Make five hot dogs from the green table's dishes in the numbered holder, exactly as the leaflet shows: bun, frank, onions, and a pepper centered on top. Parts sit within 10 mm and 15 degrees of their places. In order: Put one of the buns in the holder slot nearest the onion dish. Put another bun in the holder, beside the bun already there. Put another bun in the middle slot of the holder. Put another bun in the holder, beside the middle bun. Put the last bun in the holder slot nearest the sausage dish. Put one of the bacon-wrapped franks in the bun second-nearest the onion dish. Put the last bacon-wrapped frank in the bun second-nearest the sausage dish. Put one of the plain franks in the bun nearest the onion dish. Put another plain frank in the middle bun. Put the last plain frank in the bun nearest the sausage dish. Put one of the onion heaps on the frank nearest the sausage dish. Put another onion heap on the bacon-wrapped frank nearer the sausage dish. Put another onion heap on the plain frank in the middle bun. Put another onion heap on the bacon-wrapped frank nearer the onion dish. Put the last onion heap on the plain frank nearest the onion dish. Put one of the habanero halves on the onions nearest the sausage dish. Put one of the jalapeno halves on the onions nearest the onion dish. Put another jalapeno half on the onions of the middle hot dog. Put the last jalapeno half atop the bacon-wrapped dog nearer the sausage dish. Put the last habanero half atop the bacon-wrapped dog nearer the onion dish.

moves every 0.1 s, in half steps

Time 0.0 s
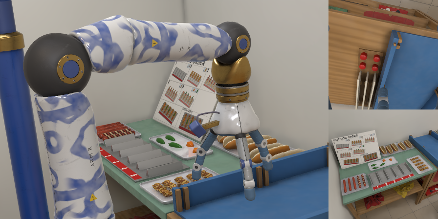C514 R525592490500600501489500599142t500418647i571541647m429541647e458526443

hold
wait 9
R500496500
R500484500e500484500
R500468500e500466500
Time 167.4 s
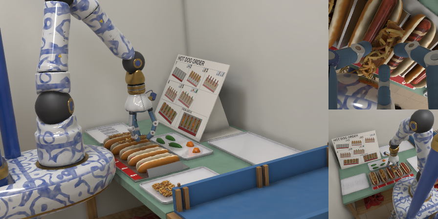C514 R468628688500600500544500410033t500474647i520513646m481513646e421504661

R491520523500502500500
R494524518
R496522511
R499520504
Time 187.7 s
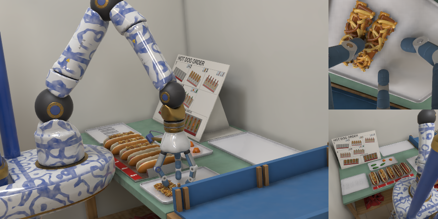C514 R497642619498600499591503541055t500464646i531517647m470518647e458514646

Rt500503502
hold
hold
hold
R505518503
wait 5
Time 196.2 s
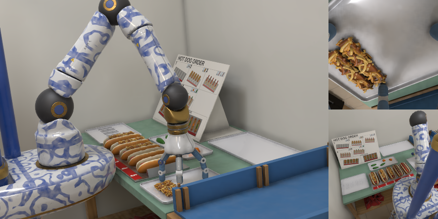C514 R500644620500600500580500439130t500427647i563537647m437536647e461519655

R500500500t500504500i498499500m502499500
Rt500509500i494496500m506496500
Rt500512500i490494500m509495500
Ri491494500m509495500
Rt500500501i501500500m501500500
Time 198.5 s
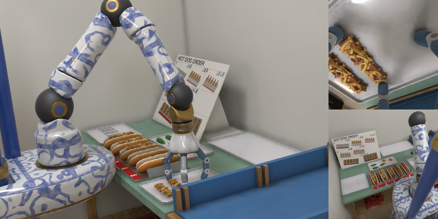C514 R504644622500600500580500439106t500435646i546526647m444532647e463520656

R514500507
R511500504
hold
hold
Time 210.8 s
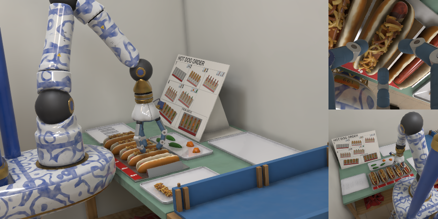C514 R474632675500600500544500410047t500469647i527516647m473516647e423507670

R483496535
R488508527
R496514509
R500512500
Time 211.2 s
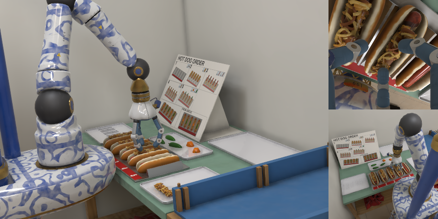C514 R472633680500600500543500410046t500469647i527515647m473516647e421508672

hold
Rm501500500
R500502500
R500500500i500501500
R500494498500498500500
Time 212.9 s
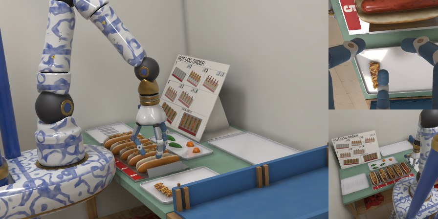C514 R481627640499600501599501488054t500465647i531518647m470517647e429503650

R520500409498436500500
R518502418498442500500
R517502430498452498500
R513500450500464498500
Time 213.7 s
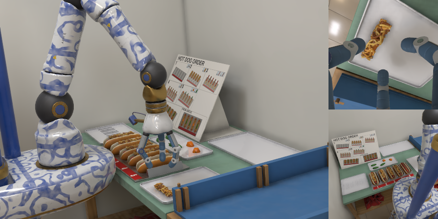C514 R486627618500600500592500540054t500465647i531518647m470517647e438505645

R502508498
R505518493
R508532488500498500500e541516511
R507544484
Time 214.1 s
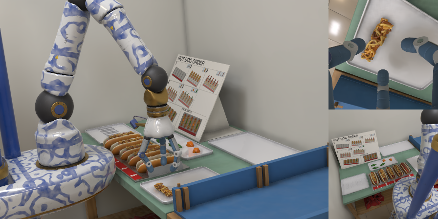C514 R487630617500600500592500540054t500465647i531518647m470517647e443507646

R507552484
R505552485
R504542489
R501530496
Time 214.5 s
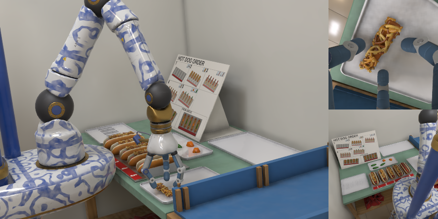C514 R488642614499600500591501540054t500465647i531518647m470517647e454512645

R500518498
R500510500
hold
hold
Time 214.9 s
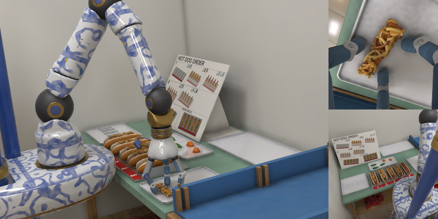C514 R488644614500600500591500541054t500465647i531518647m470517647e456513644

R500500500t500503500i498499500m503499500
Rt500508500i493496500m507496500
Rt500512500i490494500m510494500
Rt500512500i490494500m510494500
Rt500502500i495497500m504498500
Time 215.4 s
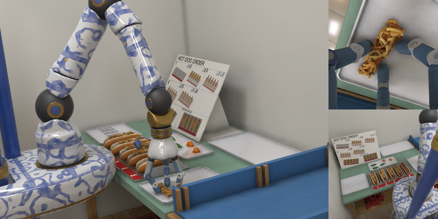C514 R488644614500600500591500540038t500473647i524514647m477514647e456513644

Rt500502498i497498498m503498498
Rt500503497i497498497m504497497
Rt500508497i494496497m507495497
Rt500508498
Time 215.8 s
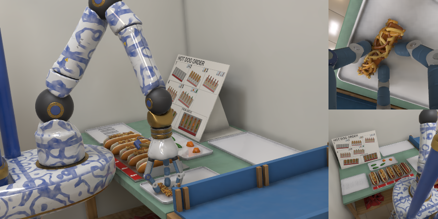C514 R488644614500600500591500540036t500473646i522513646m479513646e456513644

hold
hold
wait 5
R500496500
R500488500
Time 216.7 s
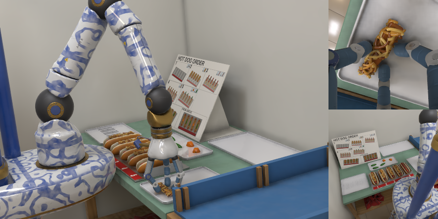C514 R488644614500600500591500540034t500474647i520513646m480513646e456513644

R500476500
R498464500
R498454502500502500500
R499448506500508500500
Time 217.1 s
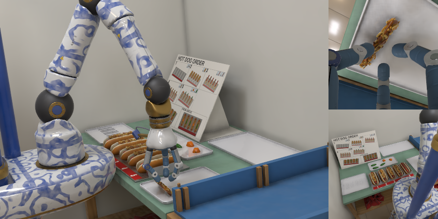C514 R488635614500600500592500539025t500479645i518511645m483510645e449510645

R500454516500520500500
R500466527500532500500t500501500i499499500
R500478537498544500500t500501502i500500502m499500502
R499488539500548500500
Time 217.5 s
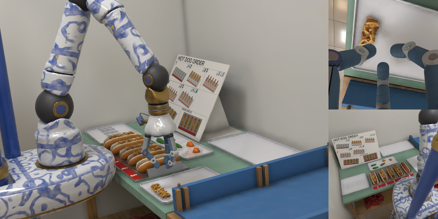C514 R488629619500600500598500518022t500481645i517510645m484509645e441506648

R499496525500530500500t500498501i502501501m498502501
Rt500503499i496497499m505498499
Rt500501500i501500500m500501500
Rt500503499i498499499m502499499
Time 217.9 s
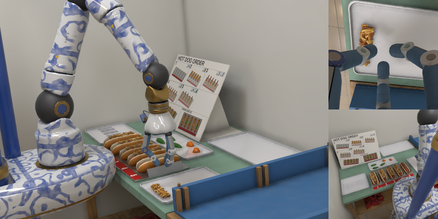C514 R488629622500600499600500505020t500482646i516509646m485509646e440506650

R500498498500496500500t500497500i502502500m497501500
R499498496500488500500t500490501i508505501m491505501
R496498491500478500500t500484501i513508501m486508501
R495496487500470500500t500486501i512507501m487507501
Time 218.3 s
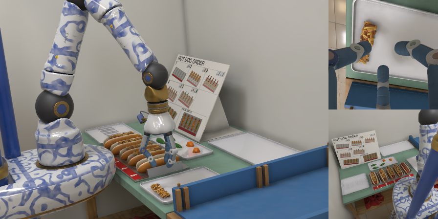C514 R487628621500600499599500514036t500473647i522513646m478513646e439506649

R494494485500464500500
R494494485500464502500
R495496489500472502500
R498498492500482500500
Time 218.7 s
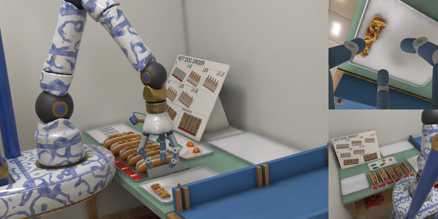C514 R486627618500600500592500539054t500465647i530517647m470517647e438505646

R499498496500492500500
hold
hold
hold
R500508498
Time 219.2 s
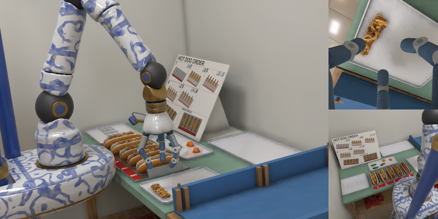C514 R486627618500600500591500541054t500465647i530517647m470517647e438505645

R499516494500502500500
R499528486500504500500
R498540482502506500500
R498548482500506500500
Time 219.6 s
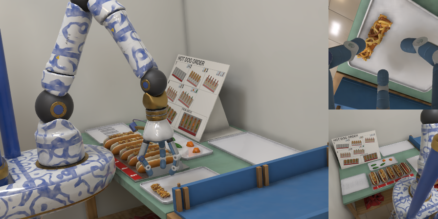C514 R486633615500600500592500538054t500465647i530518647m470517647e444507645

R498546484500506500500
R497538488
R498528492500502498500
R499516496
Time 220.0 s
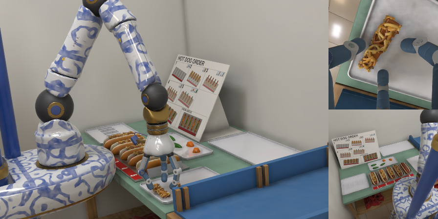C514 R486641613499600500593500536054t500465647i530518647m470517647e453511643

R500508500
R505502503
R509500504
R515500505
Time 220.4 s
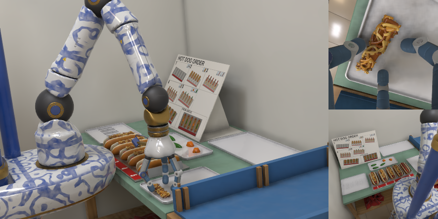C514 R487643613500600500594500535054t500465647i530518647m470517647e454512643

R518500506
R516500507
R512500506
R504500501
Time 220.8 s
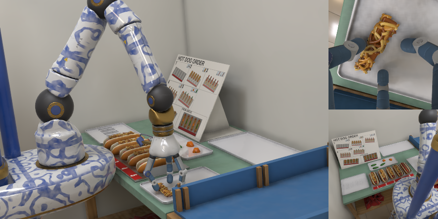C514 R490643614500600500594500535054t500465647i530518647m470517647e455513644

R498500498
R495504497
R495506497
R496508499
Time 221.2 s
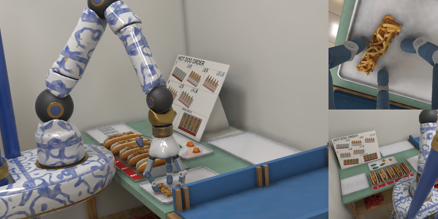C514 R489644614500600500594500535054t500465647i530518647m470517647e456513644

R498506500
hold
hold
hold
Rt500507499i495497500m505498500
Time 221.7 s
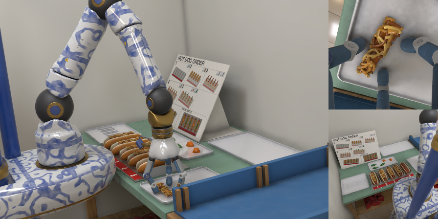C514 R489644614500600500594500535054t500465647i530517647m470517647e456513644

Rt500512499i491494500m510495500
Rt500513500i490494500m510494500
Rt500510500i490494500m510494500
Rt500501499i498498499m502498499
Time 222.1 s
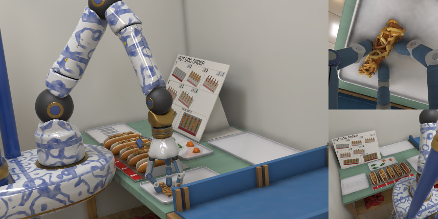C514 R489644614500600500594500535037t500474648i523514647m477514648e456513644

R500502500t500502497i496497497m503497497
hold
Rt500508498i493495497m507495497
hold
hold
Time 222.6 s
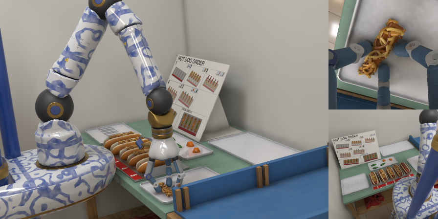C514 R489644614500600500594500535034t500474647i520513646m480513646e456513644

hold
hold
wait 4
R500496500
R500490500e495498507
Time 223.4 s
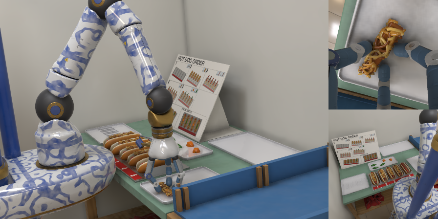C514 R489644614500600500594500535033t500474647i520513646m480513646e456513644

R500478500e486492511
R500466500
R498454502500502500500
R499448506500508500500
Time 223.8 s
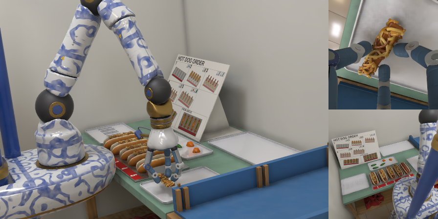C514 R489636614500600500594499534033t500474647i520513646m481513646e450510646

R499452515500518500500
R499464523500528502500
R500478535500542502500
R498488544500552500500
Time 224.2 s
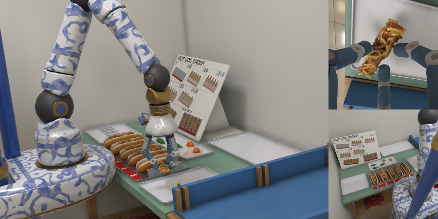C514 R489629620500600500600500509033t500474647i520513646m481513646e442507649

R497494548500556500500
R497496550500558500500
R499494549500560500500
R497494550500560500500
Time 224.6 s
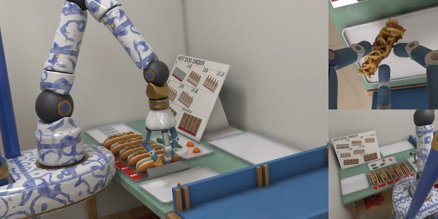C514 R488628631500600500594500466033t500474647i520513646m481513646e438506655

R497496550502560500500e481504535
R497496550502560500500e482506539
R497494550500560500500
R497494548500558500500
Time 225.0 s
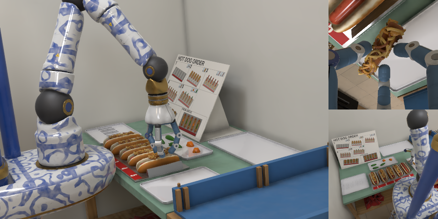C514 R487627642500600500570500428033t500474647i520513646m481513646e434507663

R498496544502552500500
R498496537502544500500
R498496527500532500500
R500498516500520500500
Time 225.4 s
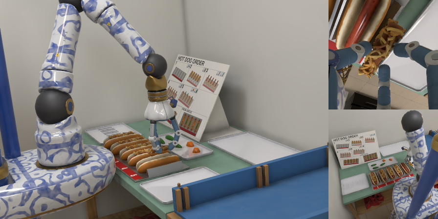C514 R487626649500600500546500411033t500474647i520513646m481513646e430508669

R500500508500510500500
hold
hold
hold
R497502507
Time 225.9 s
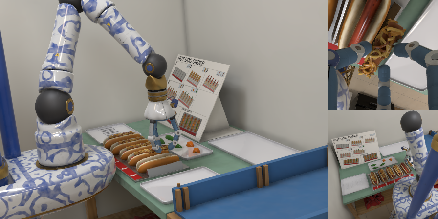C514 R487626649500600500544500410033t500474647i520513646m481513646e430509670

R495504513
R491508525
R487514532502498500500
R487520532
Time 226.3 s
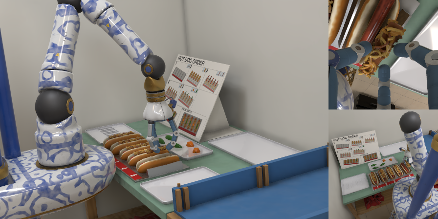C514 R485628654500600500544500410033t500474647i520513646m481513646e429509671

R489522525
R495524515
R497522507
R500514500
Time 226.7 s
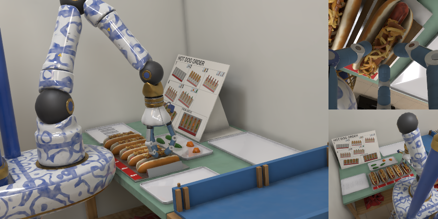C514 R483633658500600500544500410033t500474647i520513646m481513646e431511674

R500508500i496496499m504496499
R500504500t500504498i499497499m501497499
Rt500499499i503500500m496500500
Rt500496500i507502501m493502501
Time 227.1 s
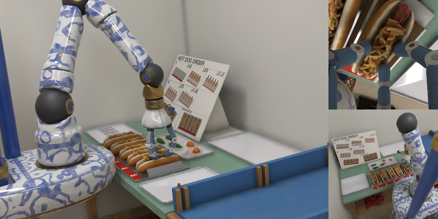C514 R483634658500600501544501410034t500473647i520513646m480513646e432511674

Rt500496500i507502501m493502501
Rt500497500i507502501m494502501
Ri503501500m497501500
Ri501501500m499501500
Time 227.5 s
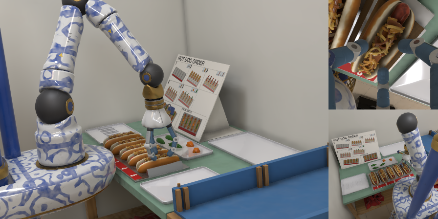C514 R483634658500600501544501410047t500469647i527516647m473516647e432511674

hold
R500500498i499500500
R502498498
R502490498
R498482502
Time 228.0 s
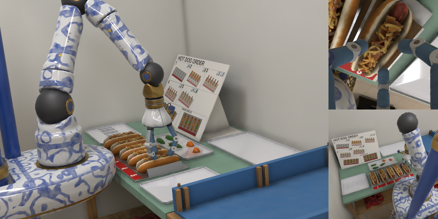C514 R484634658500600501544501410047t500469647i527515647m473516647e431511674

R488486521
R482496537
R486508528
R496514509
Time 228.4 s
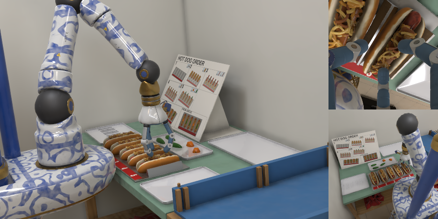C514 R481632663500600500544500410047t500469647i527515647m473516647e427510675

R500510500
hold
hold
hold
R500494500
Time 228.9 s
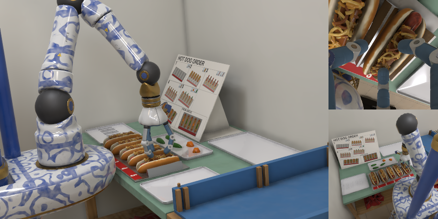C514 R481633663500600501544500410046t500469647i527515647m473516646e428510675

R502484500500498500500t500503500i498499500m502499500
R505476503500488500500t500506500i496498500m504497500
R510474508500478500500
R516478515500464500500t500504500i496498500m504497500
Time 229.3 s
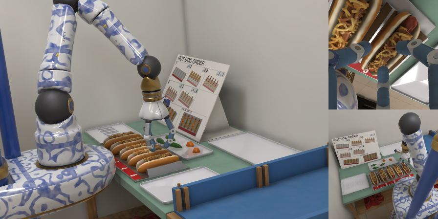C514 R482629664500600501555500416038t500474647i523514647m476513647e425509672

R519486520500452500500t500503499i497498499m503498499e504500499
R524494523500444500500t500507498i491495497m509495497e513504505
R526500525500440500500t500502500i498499500m502499500
R526502525500440500500t500499501i501500501m499501501
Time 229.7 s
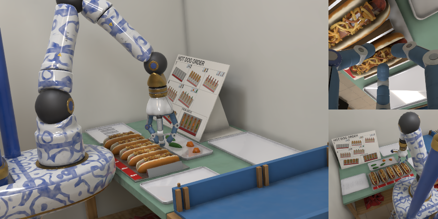C514 R488628669500600501584500446027t500478646i518511645m482510645e428509672

R526502525500440500500
R526502525500438500500
R526502525500438500500t500499500
R526502525500438500500
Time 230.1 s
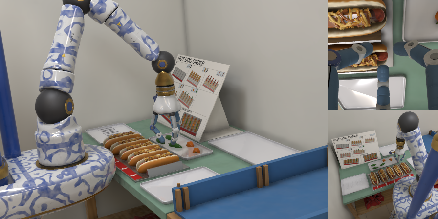C514 R493628675500600500600500490033t500476647i521512647m479512647e433510673

R526502525500440500500
R526500525502440500500
R526500525502440500500
R526502525500438500500e518510506
